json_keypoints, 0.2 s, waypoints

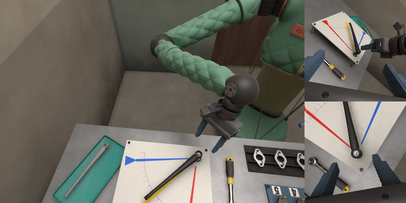R 794 -67 174, 44 -4 -90, -18 -98 -5, 63. L 698 157 299, 64 -63 -44, -51 -78 37, 110. Camera 1088 7 749, -41 -45 -79, -69 72 -6
{"right": {"points": [741.7, -62.8, 282.3, 801.6, -26.4, 176.3, 786.6, -108.3, 172.5]}, "left": {"points": [620.7, 232.0, 351.6, 664.8, 106.1, 323.1, 730.7, 207.2, 274.8]}}

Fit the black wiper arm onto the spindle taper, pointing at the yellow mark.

{"right": {"points": [726.5, -61.5, 322.5, 787.4, -19.2, 216.8, 770.3, -112.8, 212.3]}, "left": {"points": [620.6, 232.0, 351.5, 664.8, 106.1, 322.9, 730.7, 207.2, 274.9]}}
